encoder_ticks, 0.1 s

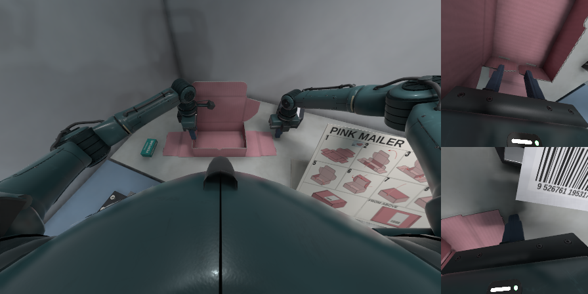R joints 83 31 -122 64 97 -57 32, 546 -277 13, 1 -6 -100, 1 -100 6, 0. L joints 56 23 -65 79 57 -92 -40, 513 115 74, 3 -1 -100, -100 -2 -3, 44. Torso joints 454. Base. Head 0 56. Camera 98 -1 570, 56 0 -83, 0 -100 0
2991,2402,663,2771,3155,1397,2418,0,2688,2305,1310,2949,2696,998,1591,44,454,0,0,2048,2048,2685

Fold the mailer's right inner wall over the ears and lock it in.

2988,2387,667,2770,3155,1395,2429,0,2680,2296,1304,2920,2704,1004,1576,43,453,0,0,2048,2049,2684
